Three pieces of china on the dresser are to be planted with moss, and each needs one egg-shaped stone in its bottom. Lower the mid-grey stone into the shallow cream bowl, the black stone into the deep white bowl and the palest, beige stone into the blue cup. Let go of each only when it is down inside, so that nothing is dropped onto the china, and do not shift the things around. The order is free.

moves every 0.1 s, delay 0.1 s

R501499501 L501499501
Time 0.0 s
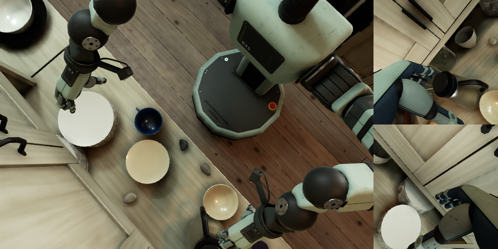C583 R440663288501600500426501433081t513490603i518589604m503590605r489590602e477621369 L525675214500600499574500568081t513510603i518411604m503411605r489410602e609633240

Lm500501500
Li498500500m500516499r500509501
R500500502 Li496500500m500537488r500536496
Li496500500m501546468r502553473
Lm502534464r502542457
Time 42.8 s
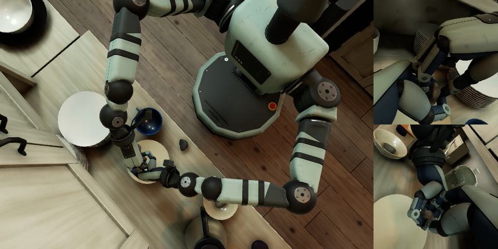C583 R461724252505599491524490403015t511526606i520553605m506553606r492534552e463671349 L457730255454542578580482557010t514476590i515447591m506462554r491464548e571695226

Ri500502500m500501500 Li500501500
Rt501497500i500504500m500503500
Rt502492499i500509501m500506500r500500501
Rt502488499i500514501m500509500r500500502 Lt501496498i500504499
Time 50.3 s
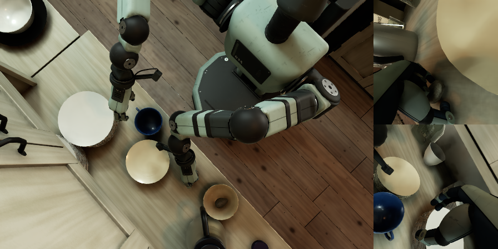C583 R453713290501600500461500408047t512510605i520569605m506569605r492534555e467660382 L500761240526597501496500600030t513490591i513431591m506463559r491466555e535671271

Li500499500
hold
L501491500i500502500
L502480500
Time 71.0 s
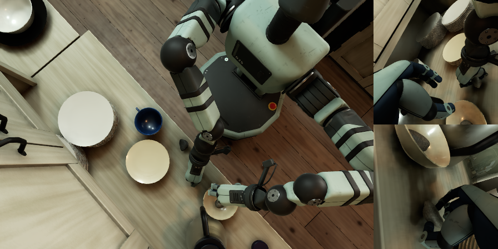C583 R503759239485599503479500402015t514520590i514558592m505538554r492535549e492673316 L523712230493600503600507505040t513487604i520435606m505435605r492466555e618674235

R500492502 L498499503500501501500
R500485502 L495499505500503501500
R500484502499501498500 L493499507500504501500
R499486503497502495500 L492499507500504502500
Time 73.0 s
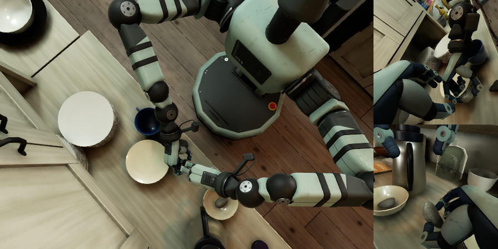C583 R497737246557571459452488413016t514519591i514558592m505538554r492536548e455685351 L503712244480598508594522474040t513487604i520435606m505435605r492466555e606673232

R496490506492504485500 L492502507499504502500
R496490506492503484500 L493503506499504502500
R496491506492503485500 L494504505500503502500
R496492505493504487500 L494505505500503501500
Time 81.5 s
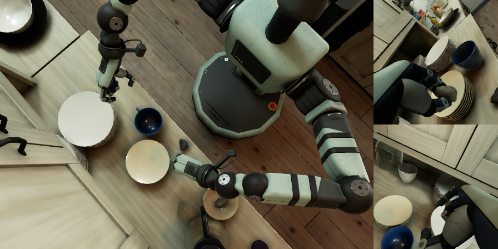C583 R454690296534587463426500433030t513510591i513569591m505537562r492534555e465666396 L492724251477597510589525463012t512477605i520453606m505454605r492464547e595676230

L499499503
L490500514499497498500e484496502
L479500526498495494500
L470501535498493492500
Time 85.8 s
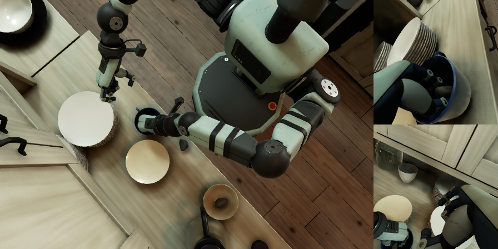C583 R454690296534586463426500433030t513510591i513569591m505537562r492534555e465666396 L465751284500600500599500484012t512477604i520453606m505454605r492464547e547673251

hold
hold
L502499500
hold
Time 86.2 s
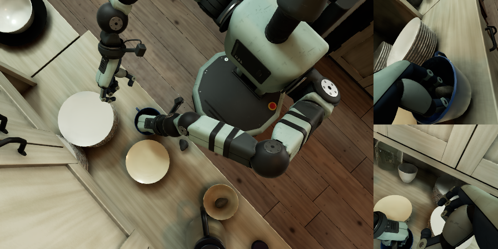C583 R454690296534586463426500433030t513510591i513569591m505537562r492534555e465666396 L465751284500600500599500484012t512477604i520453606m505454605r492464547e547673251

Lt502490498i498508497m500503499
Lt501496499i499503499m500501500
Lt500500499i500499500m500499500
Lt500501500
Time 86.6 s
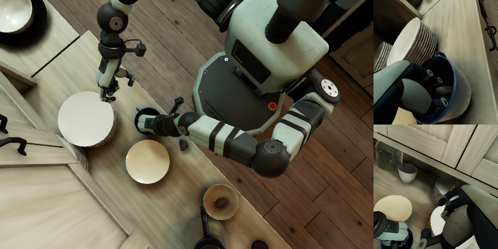C583 R454690296534586463426500433030t513510591i513569591m505537562r492534555e465666396 L465751284500600500599500484012t512478605i520453606m505454606r492464547e547673251

Li500499500m500499500
Lt500501500m500499500
Lt500502500i500498500m500497500
Lt501504500i500495500m500494500r500501502
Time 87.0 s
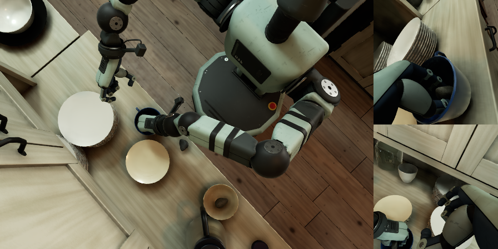C583 R454690296534586463426500433030t513510591i513569591m505537562r492534555e465666396 L465751284500600500599500484016t511480605i520451606m505452606r492464547e547673251

Lt501502500i500492500m500492500r500501504
Lt501500500i500494500r500502505
Lt500498500r500501505
L502488500500500501500t500497500r500501504
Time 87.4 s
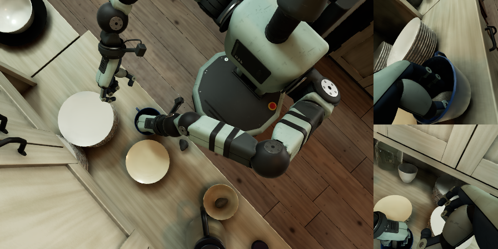C583 R454690296534586463426500432030t513510591i513569591m505537562r492534555e465666396 L465751284500600500599500484025t512482604i520445606m505445606r492465551e547673251

L502474500t500497500r500500503
L502465501t500497500
L501464501
L502469499
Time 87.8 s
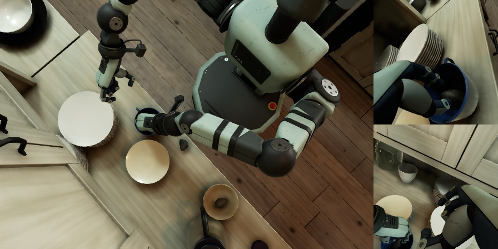C583 R454690296534587463426500432030t513510591i513569591m505537562r492534555e465666396 L465740284500600500599500484023t513478605i520444606m505443606r492466555e551666253

L503473497
L510479491500497500500
L517485484500495500500
L514491487500496500500
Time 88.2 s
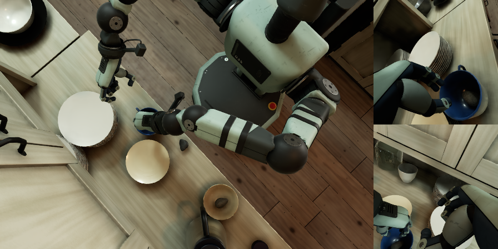C583 R454690296534586463426500432030t513510591i513569591m505537562r492534555e465666396 L468730281500600500599500487022t513478605i520444606m505443606r492466555e557661252

Re495505496 L507497494
Re492508495
R504505498501502501500t500501500i500499500 L506497493500498500500
R514517492503506502500t500504500i500497500m500500499r500500499 L520488479500494500500e522498487
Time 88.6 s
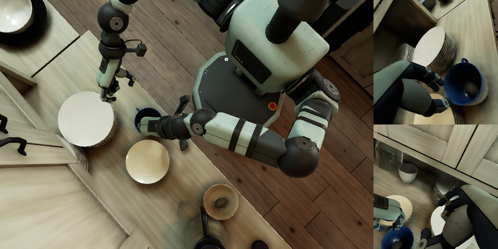C583 R455690296534586463426500433030t513510591i513569591m505537562r492534555e464668395 L470728278500600500599500489022t513478605i520444606m505443606r492466555e559661252

R525528486506509503500t500501500i500499500m500500501r499500500 L533481467500491501500
R531534482507511503500m500500501r500500501e501488470 L538479463500490501500
R531538482507513503500r500500501 L537479464500490500500
R530541482508513503500 L535480464500490499500
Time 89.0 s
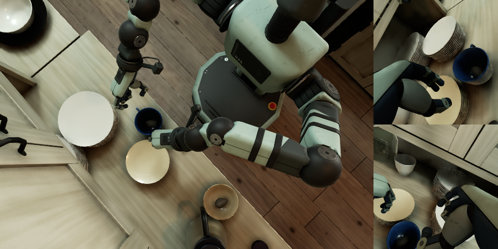C583 R462701291526590466419502442028t513512591i513567591m505536562r491534555e464664388 L481722266499600500600501501022t513478605i520444606m505443606r492466555e572659246

R529539482508513503500 L534481465500490499500
R530539482508513503500e527477442 L535480464500489500500
R530539483508513504500e529486438 L534480465500490500500
R529539483508513504500e529497433 L533481467500491499500
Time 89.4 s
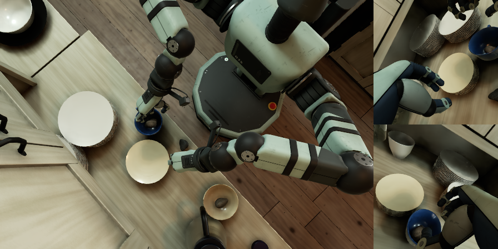C583 R474719283516595473409504460028t513511591i513568591m505537563r492534556e471655366 L496713250499600500599501516022t513478605i520444606m505443606r492466555e589657243

R528538482507513503500e530505434 L527483472500492499500
R525536483506512503500e532510440 L520488479500493500500
R522534484506511503500 L513492488500496500500
R518530484506510502500 L506496496
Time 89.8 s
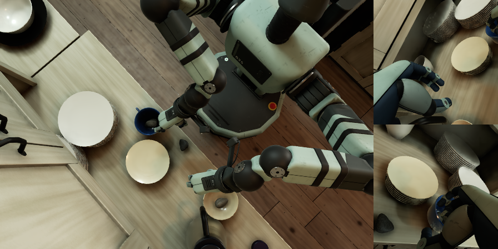C583 R486736275506598481402502478028t513511591i513568591m505537563r492534556e484656338 L508706237499600500596501528022t513478605i520444606m505443606r492466555e600658242

R515528485506509502500 L501498500
R511524486504507502500
R507520487503505501500
R504517488503504501500e511520480
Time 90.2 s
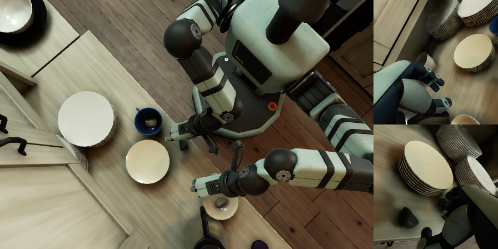C583 R493748268501599489400500492028t513511591i513568591m505537563r492534556e496664321 L509705236499600500596501529022t513478605i520444606m505443606r492466555e602658242

R502513490503503501500e507519484
R501506495
R500500500500500500500
hold
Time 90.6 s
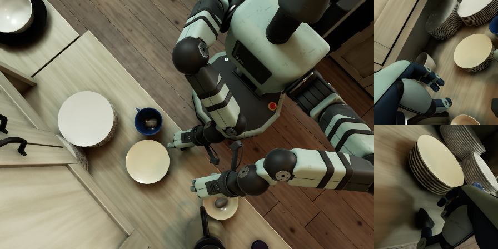C583 R494754263500600494400500496028t513511591i513568591m505537563r492534556e500671315 L509706236499600500596501529022t513478605i520444606m505443606r492466555e601658242

hold
hold
R500500501
R499500501 L499499502
L499499503
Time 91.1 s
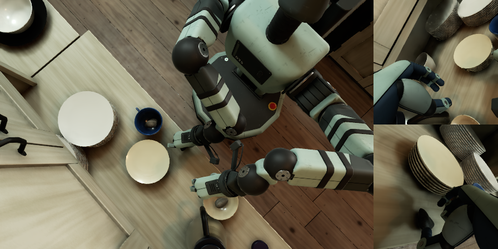C583 R494754264500600493400500496028t513511591i513568591m505537563r492534556e500671315 L509705236499600500596501529022t513478605i520444606m505443606r492466555e601658242

hold
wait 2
R500500502
R501502502
R501504503
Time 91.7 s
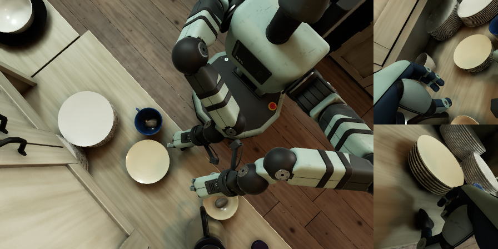C583 R494754264500600493400500496028t513511591i513568591m505537563r492534556e500671315 L509705236499600500596501529022t513478605i520444606m505443606r492466555e601658243

R501505503
R501504503
R501504503
R501505503
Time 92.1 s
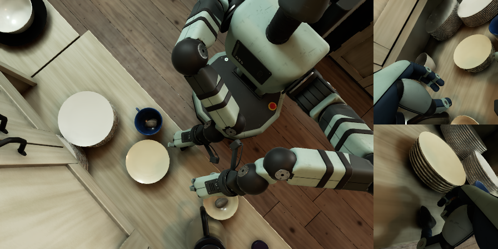C583 R494756264500600493400500496028t513511591i513568591m505537563r492534556e500672314 L509705236499600500596501529022t513478605i520444606m505443606r492466555e601658243

R501505502
R500504501
R500504501
R500505501
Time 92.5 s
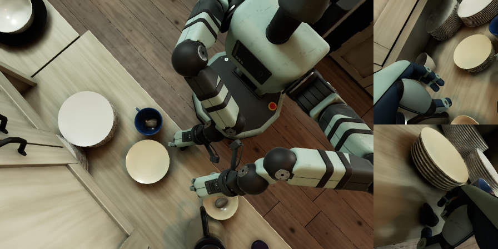C583 R494759265500600493400500496028t513511591i513568591m505537563r492534556e499673313 L509705236499600500596501529022t513478605i520444606m505443606r492466555e601658243

R500505501
R500505502
R500505502
R501505501
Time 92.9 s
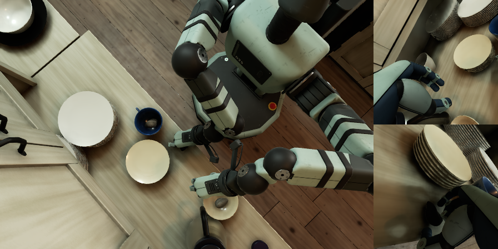C583 R494761265500600493400500496028t513511591i513568591m505537563r492534556e499674313 L509705236499600500596501529022t513478605i520444606m505443606r492466555e601658243

R501504501
R500499501t501500500
hold
hold
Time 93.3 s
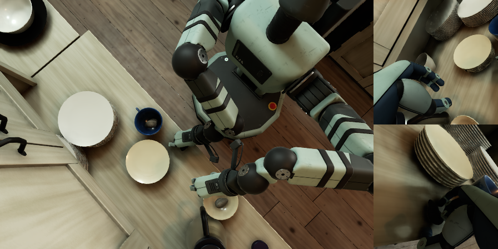C583 R494761265500600493400500496028t513512591i513568591m505537563r492534556e499675312 L509705236499600500596501529022t513478605i520444606m505443606r492466555e601658242

hold
hold
hold
Rt500503500i500497500
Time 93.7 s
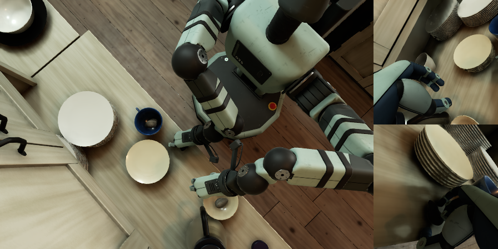C583 R494761265500600493400500496028t513511591i513567591m505537563r492534556e499675312 L509705236499600500596501529022t513478605i520444606m505443606r492466555e601658243

Rt500505500i500495500
hold
Ri501495500
Rt501502500i501495500
Ri501495500
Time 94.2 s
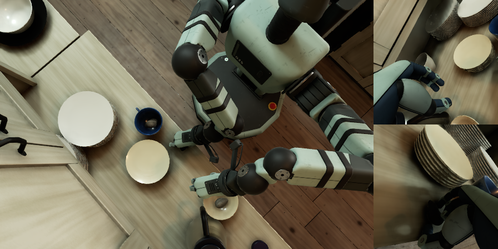C583 R494761265500600493400500496020t513516591i514561591m505537563r492534556e499675312 L509705236499600500596501529022t513478605i520444606m505443606r492466555e601658243

Rt500502500i500495500
Rt500501500i499500500
R501500502t500501499i500499499m500500499r500500499
R501501502t500501499i500499499m500500497r500500497
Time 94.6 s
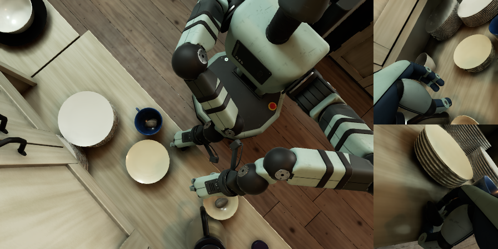C583 R494761265500600493400500496017t514518591i514558591m505537563r492534556e499675312 L509705236499600500596501529022t513478605i520444606m505443606r492466555e601658243

R500501501t500502499i500497499
R500501501t500502500m500500497r500500498
R500501501i500498500m500500497r500500498
Rt500501500i500498500
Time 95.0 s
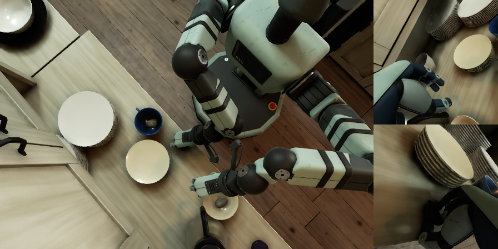C583 R494762265500600493400500496015t514519590i514557590m505537559r492534553e500675312 L509705236499600500596501529022t513478605i520444606m505443606r492466555e601658243

R500501501t500501500r500501498
Rt500502500i500497500
Rm500500499
Rt500503500i500497500r500500499
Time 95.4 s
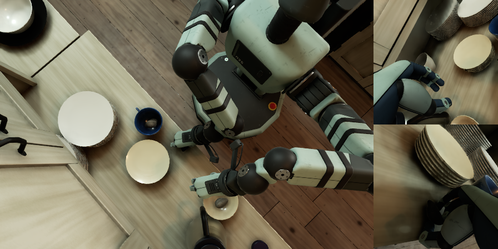C583 R494762265500600493400500496012t514521590i515555591m505537557r492535551e500675312 L509705236499600500596501529022t513478605i520444606m505443606r492466555e601658242

Rt501503500i501497500m500500498
R500501502t501503500i501497500r500501498
Rt501503499i501497499m500501498
R500499501t500503499i500497499
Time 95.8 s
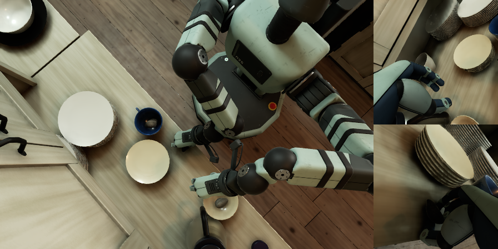C583 R494762265500600493400500496009t514523590i515553591m505537555r492535550e499675312 L509705236499600500596501529022t513478605i520444606m505443606r492466555e601658242

R500497501t500503500
R500495501i500498500
R500492502m500500501
R500492502m500499501r500499501
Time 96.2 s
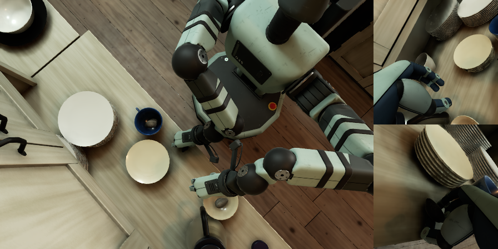C583 R494761264500600493400500496006t515525590i515550590m505538554r492536549e500675312 L509705236499600500596501529022t513478605i520444606m505443606r492466555e601658243

R500495501i500499500m500499502
R500498501t500501500i500498500
Rr500500501
Rt500502500m500500501
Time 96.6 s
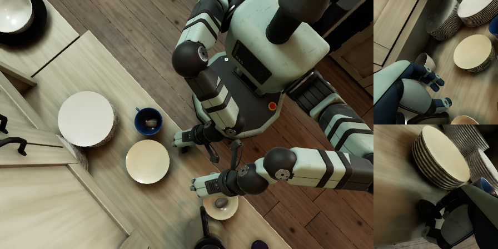C583 R494759265500600493400500496004t515526590i515549591m505537556r492535549e500673313 L509705236499600500596501529022t513478605i520444606m505443606r492466555e601658243

R500498501i500498500r500500501
R499497500
R499495499
R499493499t500502499i500498499
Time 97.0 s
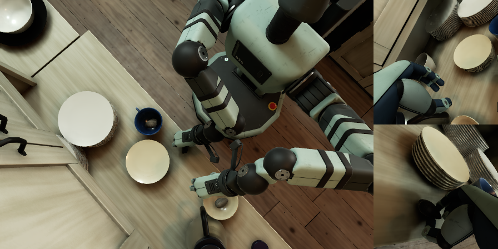C583 R494758264500600493400500496003t515527590i515548591m505537557r492535550e500673313 L509705236499600500596501529022t513478605i520444606m505443606r492466555e601658243

R499493499
hold
Ri500499500
Rt500501500
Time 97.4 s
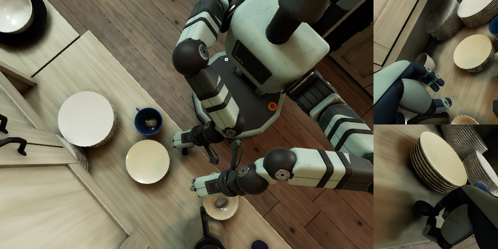C583 R494756264500600493400500496001t515528589i516547590m505537557r492535551e500672314 L509705236499600500596501529022t513478605i520444606m505443606r492466555e601658243

Ri500499500
Rt500502500 L499503502501501501500t500502500i500498500m500498500
Ri500499500 L496512503505502505500t500506500i500494500m500494500
Rt500500501i500501501m500500506r500499505 L492522503508503508500t500507500i500493500m500493500
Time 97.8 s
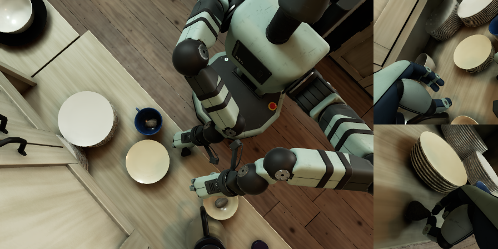C583 R494756264500600493400500496000t515529589i516546591m505537557r492535551e500672314 L508706237499600501596501529023t513478605i520443606m505443606r492466555e601659242

Rt500503501i500498501 L493518502507503506500
Rt500504501i500496501 L497507502
Rt500505500 L499500503
Rt500504500
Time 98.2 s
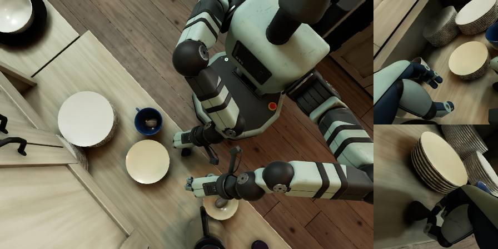C583 R494757263500600493400500496000t515532591i516545592m505536562r492534555e500672314 L506713237491599510596506526036t512484605i520436606m505436606r492466555e603665237

Rt500501499i500498499
Rt501502498i501496497m500500498r500500498
Rt500501499i500498498
R500500503t499493502i499508501m500500499r500500499
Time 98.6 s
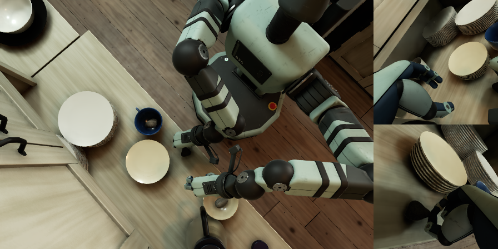C583 R494757264500600493400500496000t515534590i516543592m505536562r492534555e500672314 L506713237491599510596506526036t512485605i520436606m505436606r492466555e603665237

R500501504t498482502i497520501m500500501r500500501
R500501504t498479501i497524500r500500502
Rt498484500m500500501
R500500503t499491499
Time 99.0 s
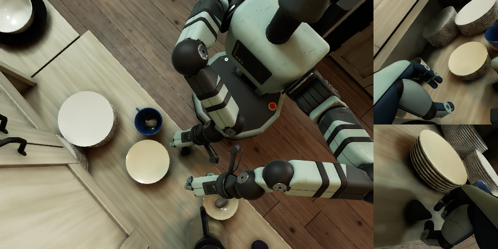C583 R494757264500600493400500496022t513516592i513564592m505536562r492534555e499672314 L506713237491599510596506526036t512485605i520436606m505436606r492466555e603665237

R500501504i500503499e503497501
R500501504t500498499
R500500504
Rt501500499
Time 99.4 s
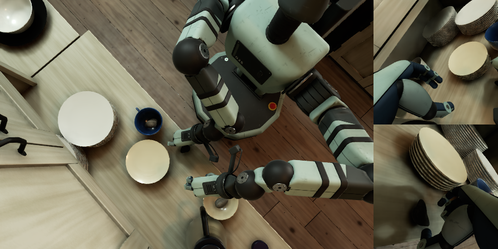C583 R494758265500600493400500496030t512510591i513569591m505536562r492534556e500671314 L506713237491599510596506526036t512485605i520436606m505436606r492466555e603665237

Rt501500500
hold
hold
R503499496495503500500i500499500
R505500492491505500500t500503500i500496500m500500499r500500498e499507496
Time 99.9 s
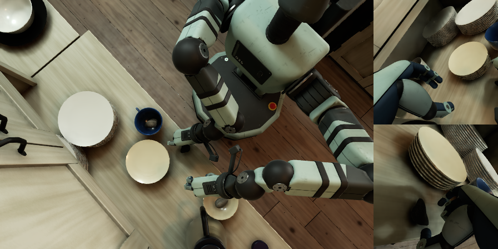C583 R494758265500600492400500496030t513510591i513569591m505536562r492534556e500671314 L506713237491599510596506526036t512485605i520436606m505436606r492466555e603665237

R505500491489506500500t500499500i500499500m500500501r500499500e498509495
R504501492490506499500t500502500i500497500m500500499r500500499
R503504494493504499500t500500499i500501500m500500501r500500501
R502507497496502500500e499510495
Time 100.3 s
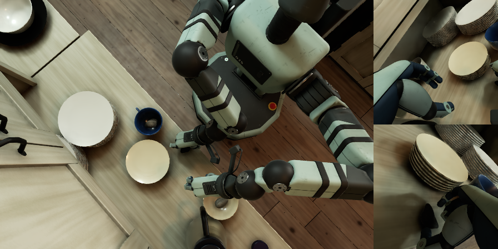C583 R496758261499598479400500504028t513511591i513567591m505536562r492533555e500674313 L506713237491599510596506526036t512485605i520436606m505436606r492466555e603665237

R502505500t500499500e498509496
R501501501
hold
hold
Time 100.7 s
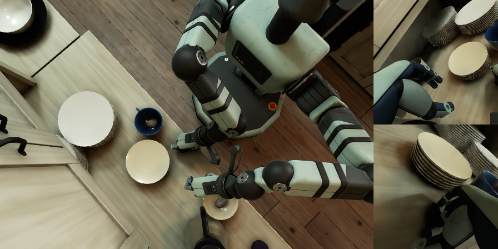C583 R496760260499597476400500506029t513510591i513568591m505536563r492534556e499676312 L506713237491599510596506526036t512485605i520436606m505436606r492466555e603665237

R500501501
R500503501
R500505501499501500500
R500505501
R500499501500500500500
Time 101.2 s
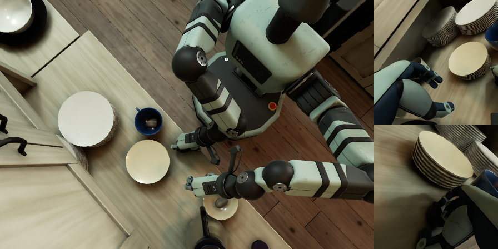C583 R496761260498597475400500507029t513510591i513568591m505536562r492534556e499677311 L506713237491599510596506526036t512485605i520436606m505436606r492466555e603665237

hold
hold
hold
hold
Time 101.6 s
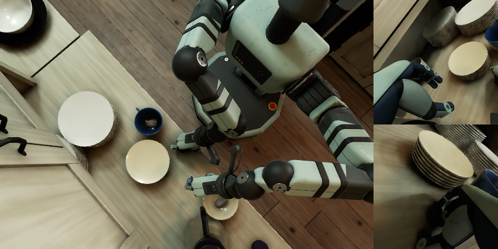C583 R496761260499597476400500507029t513510591i513568591m505536562r492534556e499677311 L506713237491599510596506526036t512485605i520436606m505436606r492466555e603665237

hold
Rt500501500
R500500502t500505499i500496500
Rt501506499i501495500
Rt501505500i501495500
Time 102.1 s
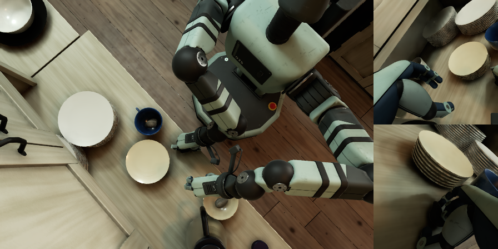C583 R496761260498597476400500506024t513514590i513565591m505536562r492534556e499677311 L506713237491599510596506526036t512485605i520436606m505436606r492466555e603665237

Ri500495500
Ri500495500
R500499501t500501500i501495500
Rt500502500i500501500
